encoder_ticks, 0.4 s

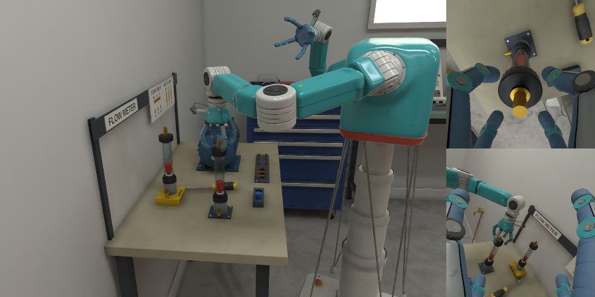R joints 54 34 -17 139 66 -59 134, 343 -10 566, 29 95 -7, 89 -30 -34, 126, tips 0 -73 123, 72 0 123, 0 72 123, -72 0 123. L joints 52 64 -43 98 -100 99 -5, 468 365 256, 0 1 -100, 72 -70 -1, 62, tips 0 38 123, 37 0 123, 0 -38 123, -38 0 123. Torso joints 544. Base. Camera -10 1284 628, 42 -84 -35, -90 -44 -2
2660,2430,1851,3624,2799,1382,3569,126,0,-73,123,72,0,123,0,72,123,-72,0,123,2638,2779,1562,3161,905,3169,1993,62,0,38,123,37,0,123,0,-38,123,-38,0,123,544,0,0,2048

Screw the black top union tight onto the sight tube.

2660,2430,1851,3624,2799,1382,3568,126,0,-73,123,72,0,123,0,72,123,-72,0,123,2617,2774,1553,3159,888,3146,1987,46,0,30,123,29,0,123,0,-29,123,-30,0,123,544,0,0,2048
